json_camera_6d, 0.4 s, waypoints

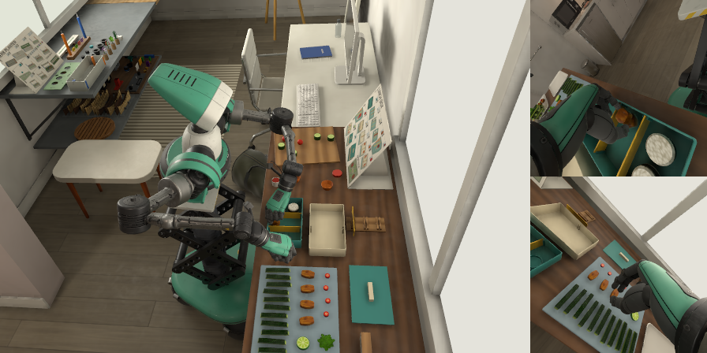R 51 262 1402, 6 72 69, 99 -10 2, 13, tips 15 33 125, 24 61 125, 6 61 125, -10 40 66, -21 39 59. L 40 163 1715, 8 73 67, 64 -56 53, 21, tips 15 -22 124, 15 -72 125, 6 -44 74, -10 -40 66, -21 -39 59. Base. Camera 2214, -7 -72 -69
{"right": {"position": [0.051, 0.262, 1.402], "rotation": [-0.085, -0.681, 0.727, 0.994, -0.105, 0.018], "gripper": 0.013, "thumb": [0.015, 0.033, 0.125], "index": [0.024, 0.061, 0.125], "middle": [0.006, 0.061, 0.125], "ring": [-0.010, 0.040, 0.066], "little": [-0.021, 0.039, 0.059]}, "left": {"position": [0.040, 0.163, 1.715], "rotation": [-0.765, -0.390, 0.512, 0.639, -0.555, 0.532], "gripper": 0.021, "thumb": [0.015, -0.022, 0.124], "index": [0.015, -0.072, 0.125], "middle": [0.006, -0.044, 0.074], "ring": [-0.010, -0.040, 0.066], "little": [-0.021, -0.039, 0.059]}, "base": [0.000, 0.000, 0.000]}

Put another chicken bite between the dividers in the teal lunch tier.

{"right": {"position": [0.051, 0.262, 1.402], "rotation": [-0.085, -0.681, 0.727, 0.994, -0.105, 0.018], "gripper": 0.013, "thumb": [0.015, 0.033, 0.125], "index": [0.024, 0.061, 0.125], "middle": [0.006, 0.061, 0.125], "ring": [-0.010, 0.040, 0.065], "little": [-0.021, 0.039, 0.059]}, "left": {"position": [0.039, 0.162, 1.715], "rotation": [-0.765, -0.390, 0.512, 0.639, -0.556, 0.532], "gripper": 0.012, "thumb": [0.015, -0.028, 0.123], "index": [0.015, -0.066, 0.124], "middle": [0.006, -0.044, 0.072], "ring": [-0.010, -0.040, 0.064], "little": [-0.021, -0.039, 0.058]}, "base": [0.000, 0.000, 0.000]}
